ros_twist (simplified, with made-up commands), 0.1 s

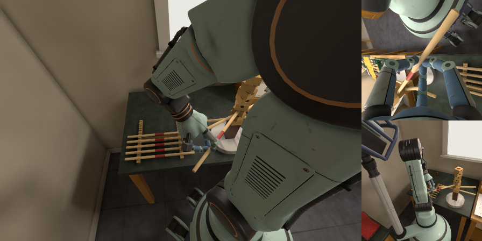R 106 -106 228, -57 -15 -81, 82 -3 -57, 5, tips 0 -15 145, 6 6 142, -6 6 142. Base. Head -52 51. Camera 22 150 682, 39 -49 -78, -79 -62 0

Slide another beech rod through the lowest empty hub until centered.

twist: {linear: {x: -0.001, y: -0.071, z: -0.001}, angular: {x: 0.00, y: 0.00, z: 0.00}}
gripper: {position: 0.000}
thumb: {thumb_x: 0.000, thumb_y: 0.000, thumb_z: 0.000}
index: {index_x: 0.000, index_y: 0.000, index_z: 0.000}
middle: {middle_x: 0.000, middle_y: 0.000, middle_z: 0.000}
cmd_vel: {linear: {x: 0.000, y: 0.000}, angular: {z: 0.00}}
head: {pan: 0.00, tilt: 0.00}
